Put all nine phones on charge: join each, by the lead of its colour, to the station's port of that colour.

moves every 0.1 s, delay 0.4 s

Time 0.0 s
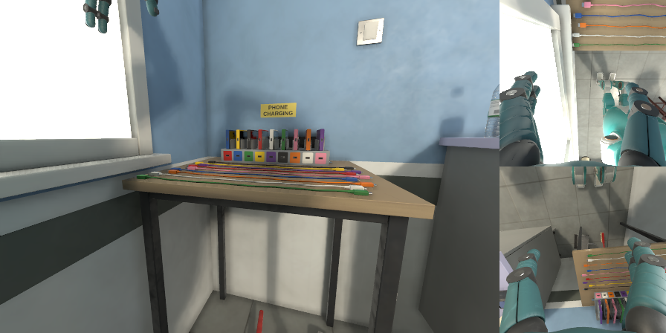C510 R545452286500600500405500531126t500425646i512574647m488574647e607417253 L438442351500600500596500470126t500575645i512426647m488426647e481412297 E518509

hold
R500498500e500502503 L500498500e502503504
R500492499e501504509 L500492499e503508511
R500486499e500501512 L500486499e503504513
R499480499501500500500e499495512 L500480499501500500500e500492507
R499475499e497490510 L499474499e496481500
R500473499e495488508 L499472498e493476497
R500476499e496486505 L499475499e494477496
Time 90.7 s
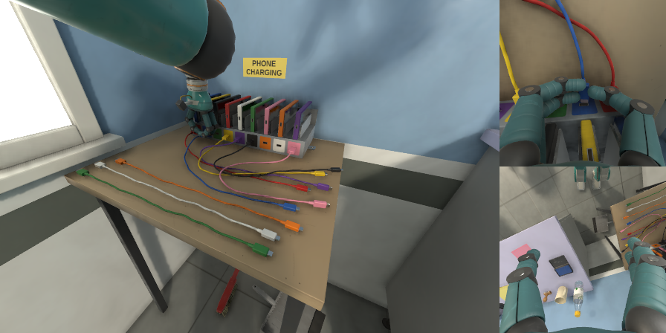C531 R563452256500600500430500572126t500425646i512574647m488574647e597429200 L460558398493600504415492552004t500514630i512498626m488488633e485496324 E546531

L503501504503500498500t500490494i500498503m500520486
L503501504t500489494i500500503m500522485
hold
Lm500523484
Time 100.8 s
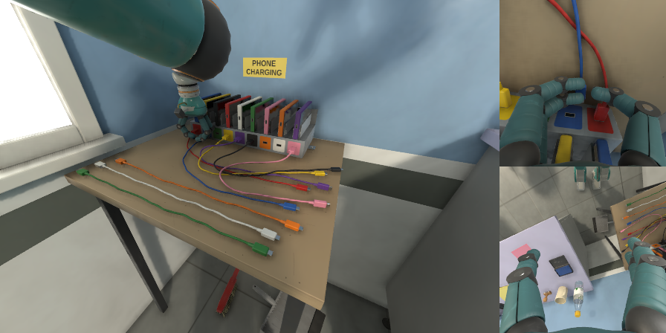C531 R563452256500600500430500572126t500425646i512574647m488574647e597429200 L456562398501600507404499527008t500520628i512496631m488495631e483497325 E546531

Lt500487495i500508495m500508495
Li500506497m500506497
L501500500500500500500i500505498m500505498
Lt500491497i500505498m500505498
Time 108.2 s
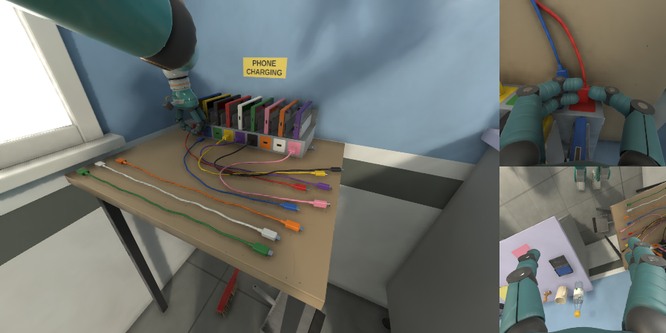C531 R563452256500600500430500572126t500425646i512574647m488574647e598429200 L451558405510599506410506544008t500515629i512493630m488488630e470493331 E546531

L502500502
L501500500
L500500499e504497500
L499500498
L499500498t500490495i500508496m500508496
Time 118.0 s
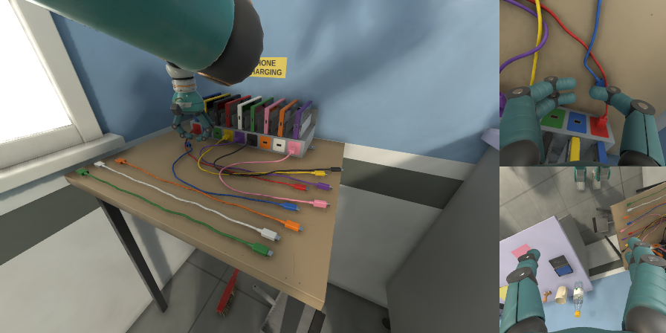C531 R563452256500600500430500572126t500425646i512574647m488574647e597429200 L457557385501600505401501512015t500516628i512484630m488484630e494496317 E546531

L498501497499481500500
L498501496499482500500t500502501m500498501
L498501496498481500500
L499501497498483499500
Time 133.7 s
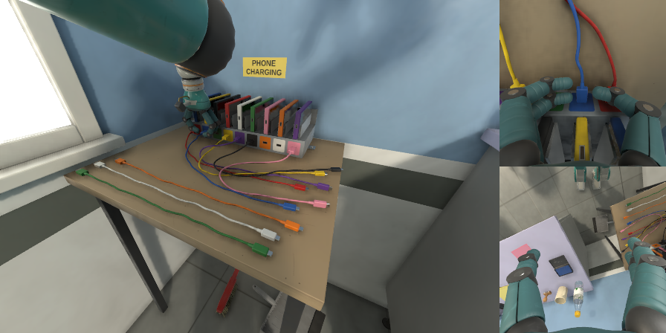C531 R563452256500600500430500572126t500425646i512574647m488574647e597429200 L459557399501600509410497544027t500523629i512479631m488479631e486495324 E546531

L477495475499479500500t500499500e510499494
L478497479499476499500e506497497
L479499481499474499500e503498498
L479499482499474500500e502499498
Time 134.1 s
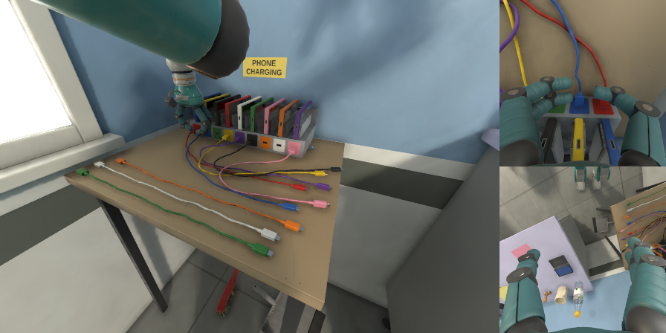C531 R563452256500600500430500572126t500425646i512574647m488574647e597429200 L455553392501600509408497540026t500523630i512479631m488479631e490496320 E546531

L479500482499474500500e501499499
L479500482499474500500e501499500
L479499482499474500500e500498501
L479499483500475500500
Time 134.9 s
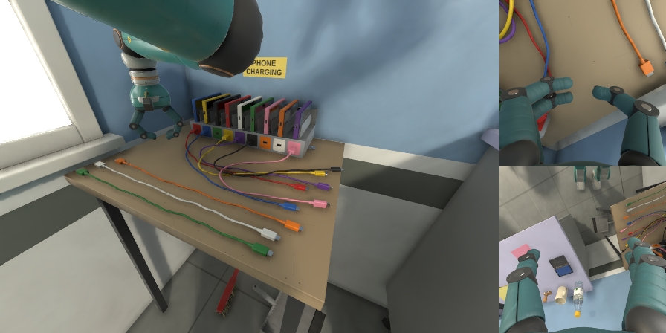C531 R563452256500600500430500572126t500425646i512574647m488574647e597429200 L436551373497600507406499465026t500522629i512479631m488479631e494495319 E546531

L478502483499475499500e492497508
L478505486500476500500e491498508
L480510491500482500500
L484514496500490500500
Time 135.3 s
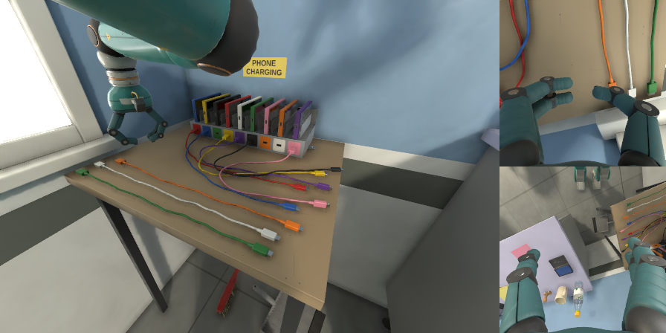C531 R563452256500600500430500572126t500425646i512574647m488574647e597429200 L426550364494600505431500428026t500522629i512479631m488479631e491494320 E546531

L489513500500495500500
L495509502
hold
L500501501
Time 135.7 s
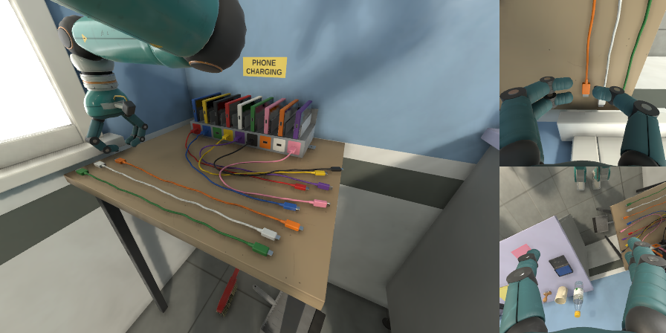C531 R563452256500600500430500572126t500425646i512574647m488574647e597429200 L417552359494600503455500411026t500522629i512479631m488479631e488494323 E546531

L500500500
hold
hold
Le497515494
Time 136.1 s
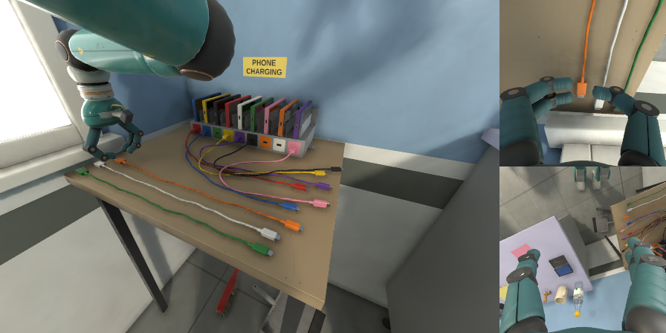C531 R563452256500600500430500572126t500425646i512574647m488574647e598429200 L414557359494600503459500409026t500522629i512479631m488479631e485496324 E546531

L499500500e492530489
Le489535487
Le487534486
L500500500500500500500e484533486
Le482531486
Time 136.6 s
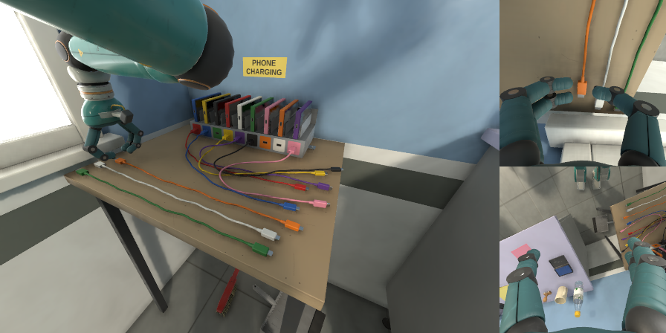C531 R563452256500600500430500572126t500425646i512574647m488574647e597429200 L414557359494600503458500409026t500522629i512479631m488479631e484499323 E546531

Le480529487
Le482522489
hold
hold
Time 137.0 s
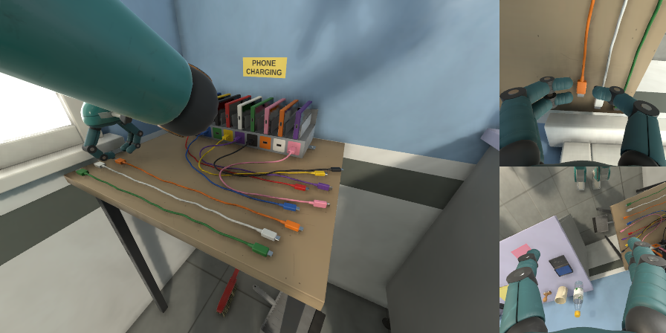C531 R563452256500600500430500572126t500425646i512574647m488574647e597429200 L414557359493600503458500409026t500522629i512479631m488479631e477518315 E546531

hold
L499504500500501500500
L499508501500502500500e502498501
L499511501500503500500e506494503
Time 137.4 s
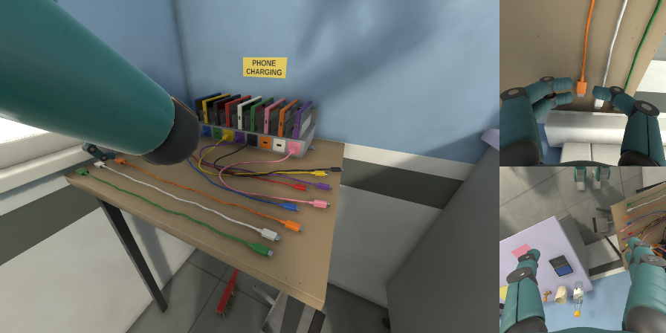C531 R563452256500600500430500572126t500425646i512574647m488574647e597429200 L414557359494600503458500409026t500522629i512479631m488479631e472523312 E546531

L499512502500503500500e507493504
L499511502e505494503
L499509501e503496502
L499505500e502497501
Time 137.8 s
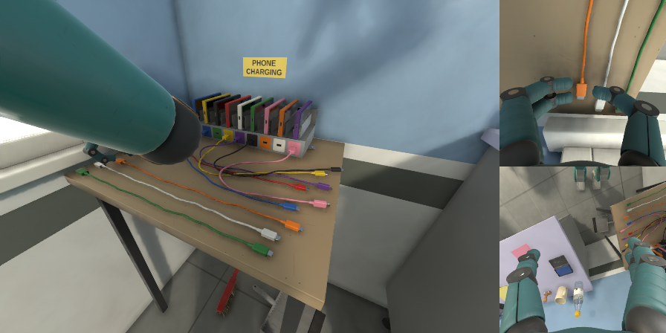C531 R563452256500600500430500572126t500425646i512574647m488574647e597429200 L414560359494600503456500410026t500522629i512479631m488479631e474522312 E546531

L499504500
hold
Li500500501
hold
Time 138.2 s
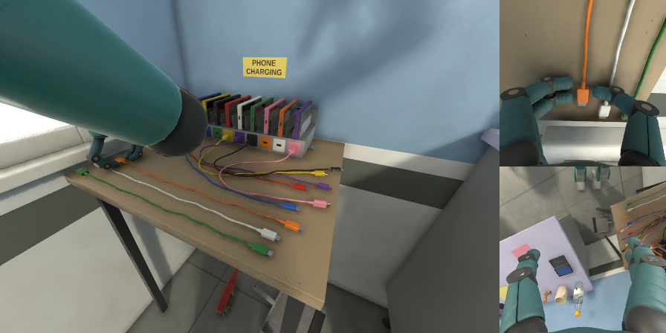C531 R563452256500600500430500572126t500425646i512574647m488574647e597429200 L413564360494600503455500411025t500522629i512479630m488479631e475520313 E546531

hold
L499502500i500500502
L498502500t500496500i500503501m500504500
Li500504501m500505500
L499502500t500496500i500504501m500505500
Lt500497500i500504501m500505500
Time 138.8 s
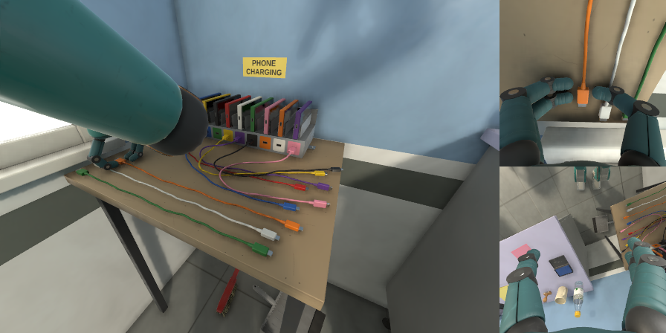C531 R563452256500600500430500572126t500425646i512574647m488574647e597429200 L413564360494600503455500411025t500521629i512480630m488479631e475520314 E546531

Lt500497500i500504501m500505500
Lt500497500i500504501m500505500
Lt500502500i500504501m500500499
Li500504501m500499500
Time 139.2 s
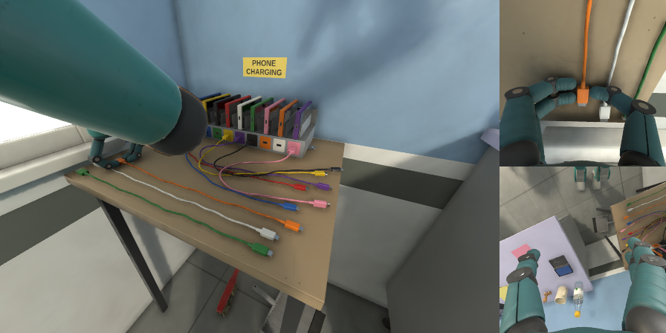C531 R563452256500600500430500572126t500425646i512574647m488574647e597429200 L413564360494600503455500411017t500518629i512484630m488484631e475520314 E546531

Li500504500
Li500504501
Li500504501
Li500504501
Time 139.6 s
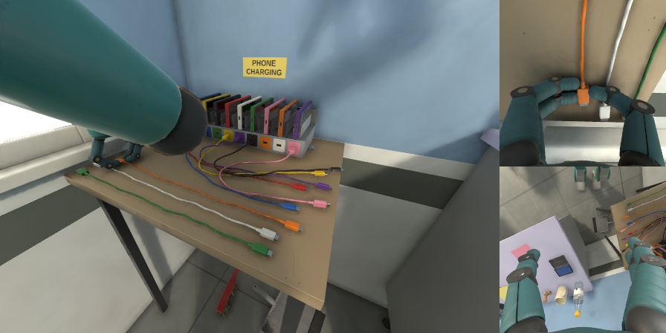C531 R563452256500600500430500572126t500425646i512574647m488574647e597429200 L413564360494600503455500411013t500517629i512489630m488486631e475520314 E546531

Lt500499501i500499501m500501500
Lt500493498i500502499m500504498
Lt500489495i500506497m500508496
Lt500486493i500509495m500511495
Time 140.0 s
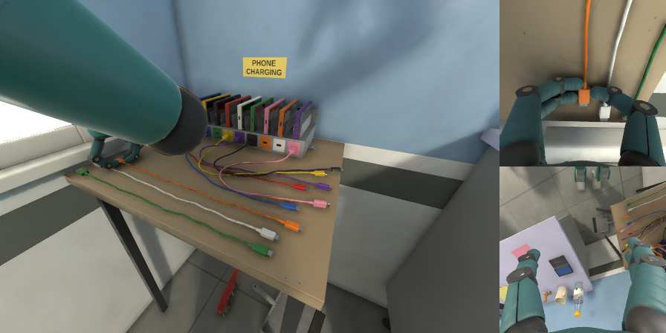C531 R563452256500600500430500572126t500425646i512574647m488574647e597429200 L413564360494600503455500411012t500519629i512493630m488486631e475520314 E546531

Li500510495m500510495
Lm500510495
Lt500487493
hold
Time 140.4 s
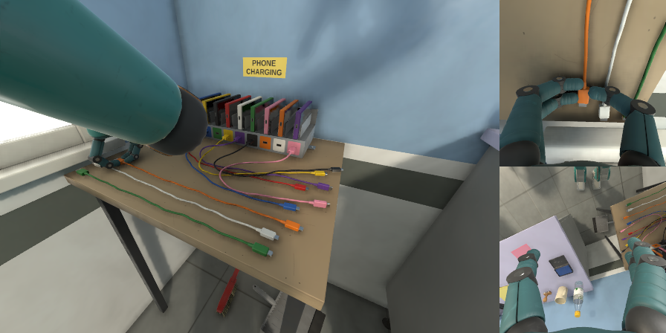C531 R563452256500600500430500572126t500425646i512574647m488574647e597429200 L413564360494600503455500411008t500516629i512493630m488487630e475520314 E546531

hold
L501499499
L502497499500501500500
L504491498500503500500e507494502
L506485497500507500500e508492502
L508478496500515500500e507495500
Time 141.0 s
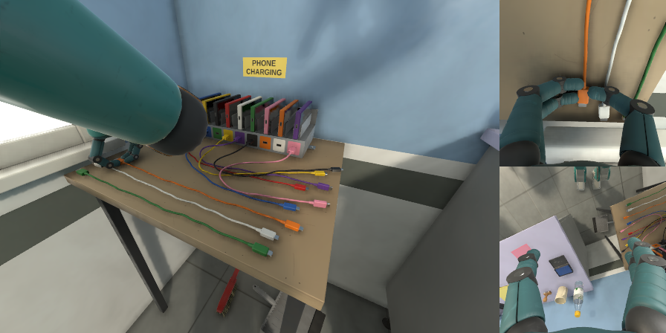C531 R563452256500600500430500572126t500425646i512574647m488574647e597429200 L413564360494600503455500411008t500515629i512493630m488488630e475520314 E546531

L510474495500522501500
L512476494499525503500
L514480493499525505500
L515484492499524507500
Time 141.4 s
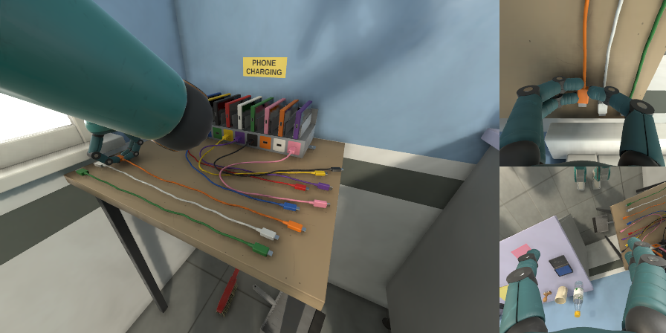C531 R563452256500600500430500572126t500425646i512574647m488574647e597429200 L415560359494600503450500414008t500515629i512493630m488487630e477518314 E546531

L516487491499524509500
L517489491499523510500
L518490491499523510500
L518491491499523510500
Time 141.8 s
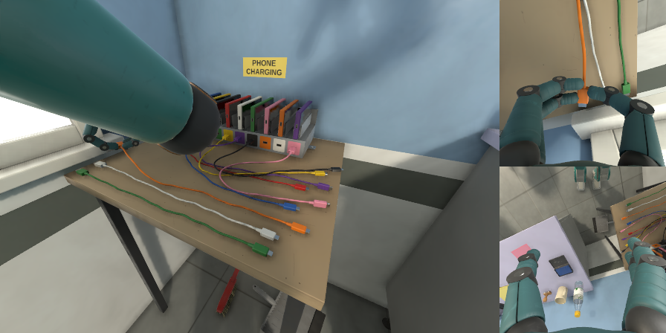C531 R563452256500600500430500572126t500425646i512574647m488574647e597429200 L420550357491599505423496437008t500515629i512493630m488487630e480519311 E546531

L517491491499523510500e512510475
L517491491500523510500
L517491491500523510500
L517491490499523511500
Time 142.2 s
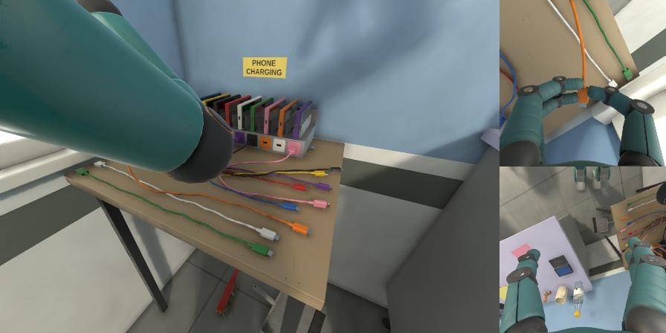C531 R563452256500600500430500572126t500425646i512574647m488574647e597429200 L428544353479597509407483469008t500515629i512493630m488487630e485525301 E546531

L518491490499523511500
L521491490499523510500
L526491490499523509500
L539493491498520506500
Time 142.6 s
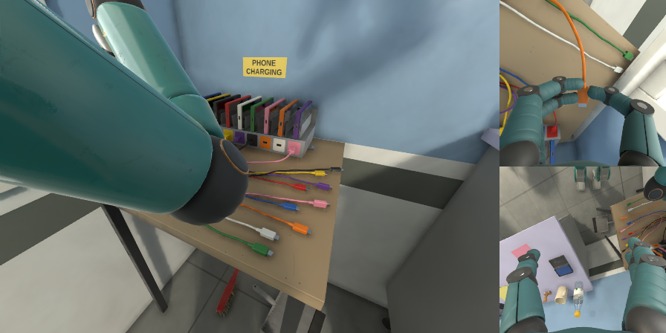C531 R563452256500600500430500572126t500425646i512574647m488574647e597429200 L436539349467592520406465507008t500515629i512493630m488487630e490530287 E546531

L553496492498516504500e514496470
L561499494497510500500e504501480
L562503496496504496500e495505494
L561507501495499493500e504497501
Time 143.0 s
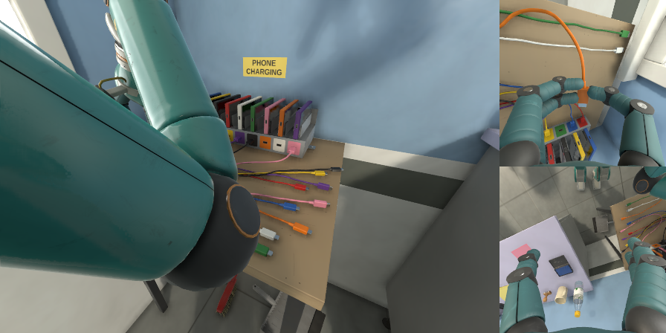C531 R563452256500600500430500572126t500425646i512574647m488574647e597429200 L445536345463588529419454535008t500515629i512493630m488487630e493533277 E546531

L560511506494497490500
L556517516492496486500
L547523526490494483500
L536529537488493480500
